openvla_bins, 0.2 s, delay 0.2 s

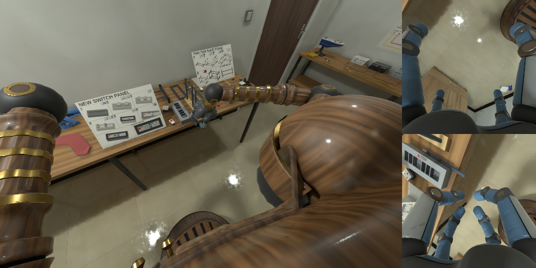R -2 -89 824, -20 29 94, 11 96 -27, 34, tips 0 -27 179, 27 1 179, 1 27 179, -27 1 179. L -711 255 312, 0 62 78, 85 -41 33, 195, tips 0 110 179, 110 0 179, 0 -110 179, -110 0 179. Base. Head -32 51. Camera 1536, 0 -62 -78

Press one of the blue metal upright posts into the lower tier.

127 133 143 152 117 115 42 128 128 128 128 128 128 128 128 128 128 128 128 128 128 128 128 128 128 255 128 128 128 128 128 128 128 128 128 128 128 128 128 128 128 128 128
